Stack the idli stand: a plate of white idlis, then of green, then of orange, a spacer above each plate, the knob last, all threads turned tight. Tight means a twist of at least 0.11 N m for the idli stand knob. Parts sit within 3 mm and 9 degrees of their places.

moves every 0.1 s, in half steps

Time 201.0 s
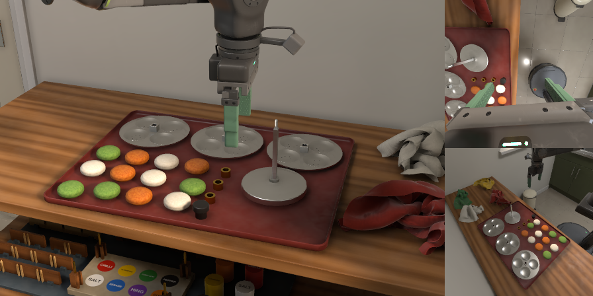C528 R507612476500600500480500402110e427530434

R498498499
B504501500
B516504500
B531508500
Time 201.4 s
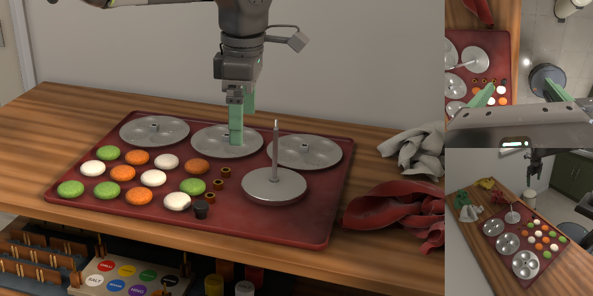C528 R510612477500600500480500402110e430530435

B544511499
B551513499
B552513500
R497498496 B548512500
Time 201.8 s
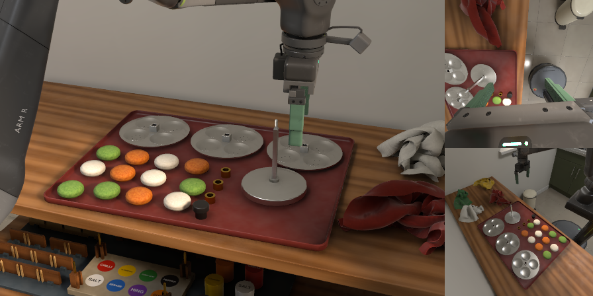C528 R535613477500600500479500402110e452530435

B540510500
B528507499
B513503500
hold
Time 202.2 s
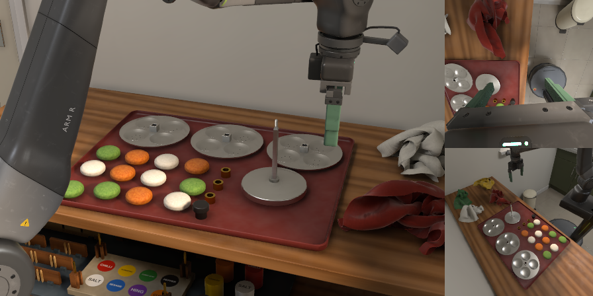C528 R545613477500600500479500402110e465530435

hold
hold
hold
hold
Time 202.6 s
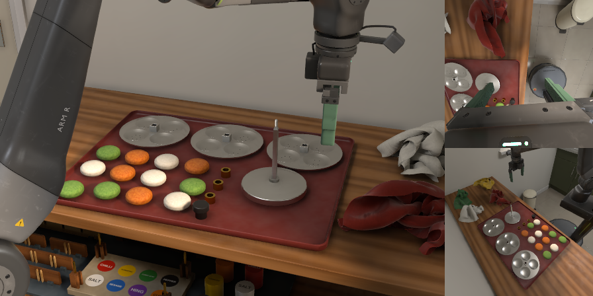C528 R545612477500600500479500402110e465530436

hold
hold
R495500513499496497500
R495504531500488496476
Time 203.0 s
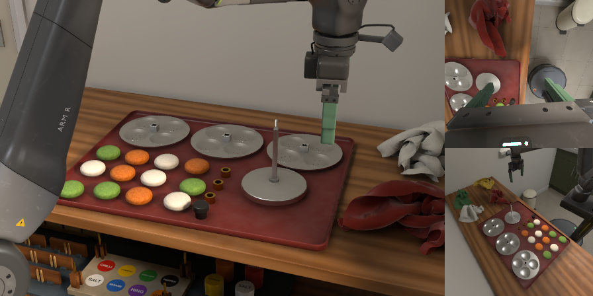C528 R544613479501600500482500402110e465531436

R492508553499470488500
R491512568498452483460
R491512577500442479460
R492510578505440478471
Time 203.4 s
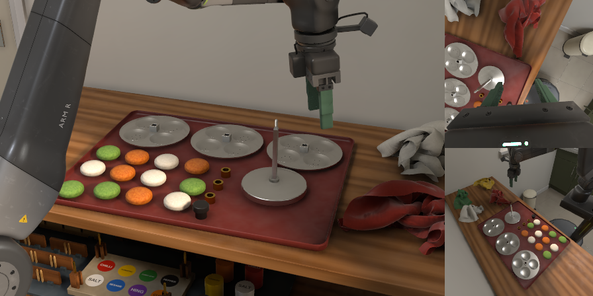C528 R543616495514599502519500402059e463532442

R491508577508438477500
R490510578510438478491
R489510580513438480500
R489510580515438481493
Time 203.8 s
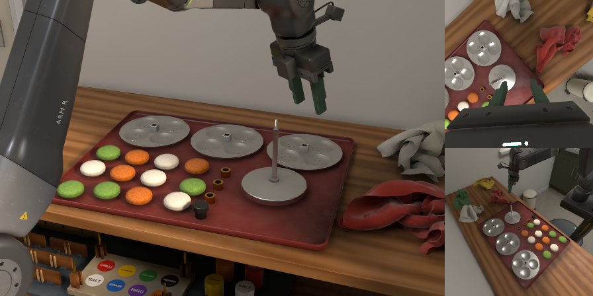C528 R541618513525595520562500422042e459532446

R487510579517438482500
R486512581519438485494
R484512580519442490500
R484512576518448492500
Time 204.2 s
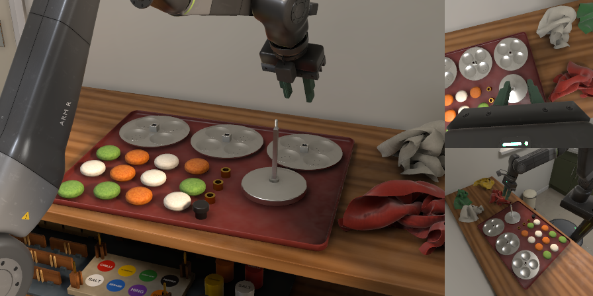C528 R538621531520588542590500457036e460534450

R487510559513464493500
R491506538508480498500
R494500520
R498500504
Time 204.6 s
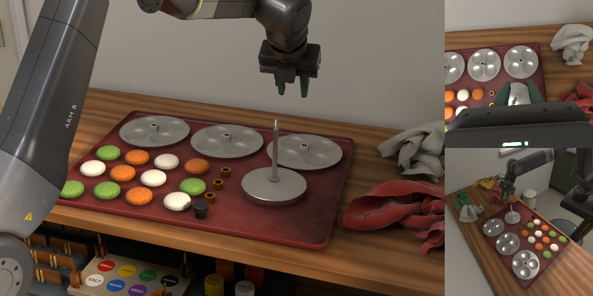C528 R537623539515586549595500470036e462538453

R499498497500500500500
R499498497
R497500501
R490508510
R479518523
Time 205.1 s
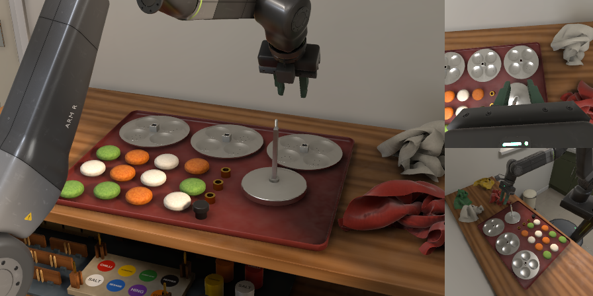C528 R536623540515586549595500470036e462538454

R463536544503500499500
R451550562505500498500
R443554572
R442554571504500497500
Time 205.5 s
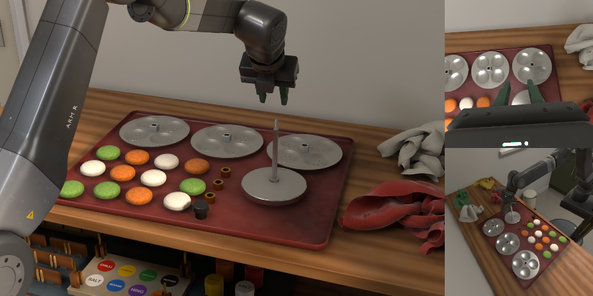C528 R526634553516585551595500470036e460543462

R443554572505500498500
R443556572505500498500
R443556572505500498500
R444556570505500498500
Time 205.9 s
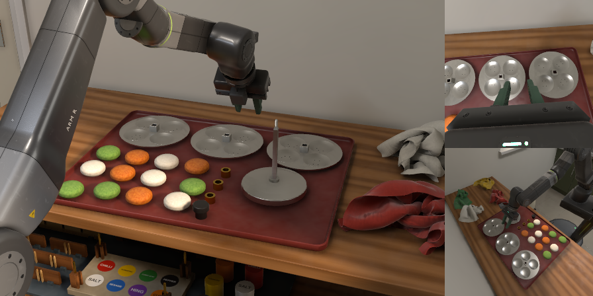C528 R514647569517583553595500470036e455551474

R448556567505500498500
R451556562
R466548543503500499500
R481536522
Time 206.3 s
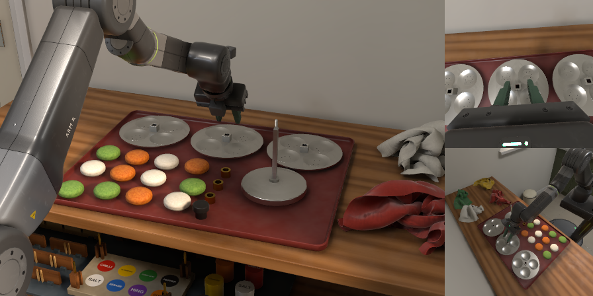C528 R504659583518581555595500470036e451561484

R494516508
R497504501
hold
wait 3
R500496496
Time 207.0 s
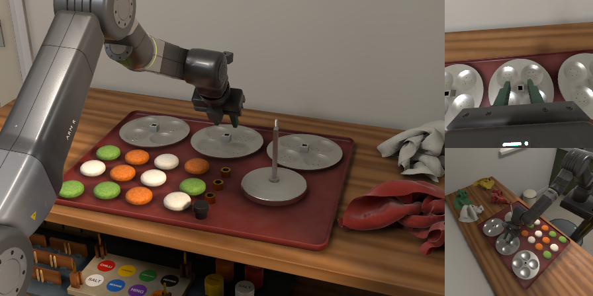C528 R503661584518581556595500470036e451562485

hold
hold
R499498497
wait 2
R501516498
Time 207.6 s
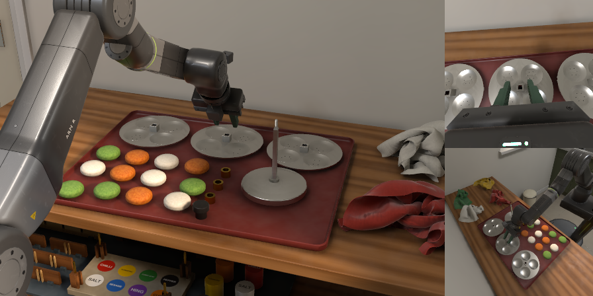C528 R503661584518581556595500470036e451562485

R501534498502500501500
R501540498
R501534498
R499520497
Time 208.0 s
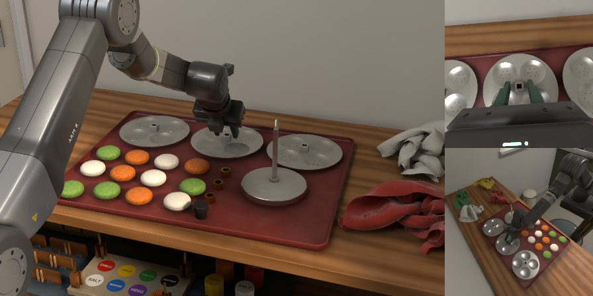C528 R503669584517581556595500470036e452566487

hold
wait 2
R501498498500500500464
hold
hold
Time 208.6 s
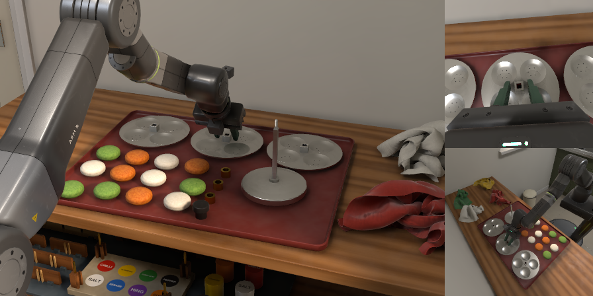C528 R503670584518581556595500470036e452567488

hold
hold
hold
R499496497
R499482497
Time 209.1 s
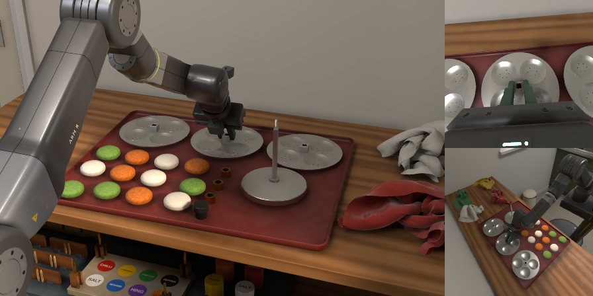C528 R503670583517581556595500470018e452567488

R499464497
R506438489
R512418477
R522410459500498500500
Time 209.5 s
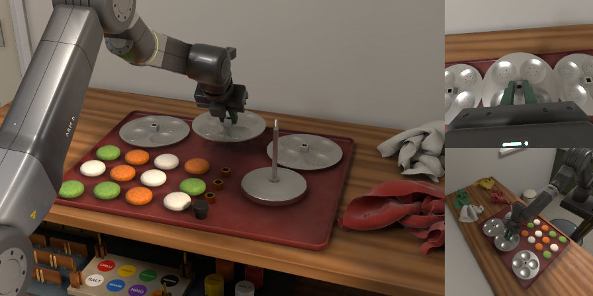C528 R505655580517581556595500470018e452559483

R530414448498498499500
R533420443497498501500
R533424438497498501500
R533426434497498501500
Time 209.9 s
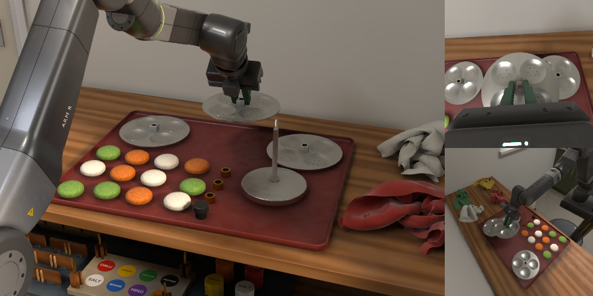C528 R512638567516582555596500472018e453547471

R533430429497498501500
R535438426497498501500
R534446420
R533458413
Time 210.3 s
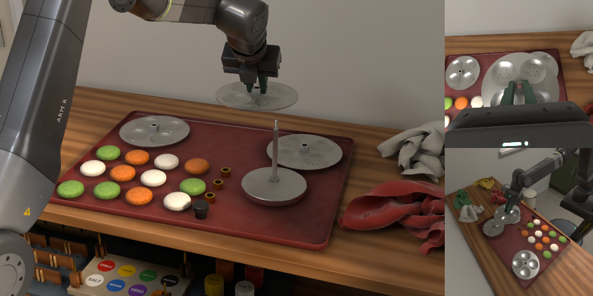C528 R520625550515583554596500473018e454537458

R533468409503502499500
R533480409504504497500
R529490416504504497500
R521506441
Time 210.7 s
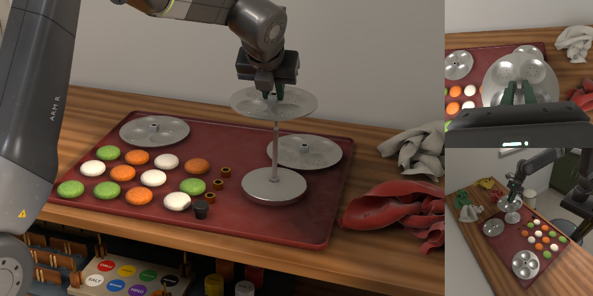C528 R527622532518581556596500471018e455530446

R511516467
R502512488
hold
hold
hold
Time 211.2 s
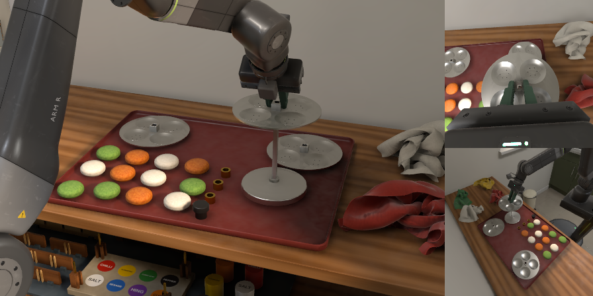C528 R528625529517581556596500471018e456530444

hold
hold
R498496499
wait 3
R498510499503502499500
R498524499
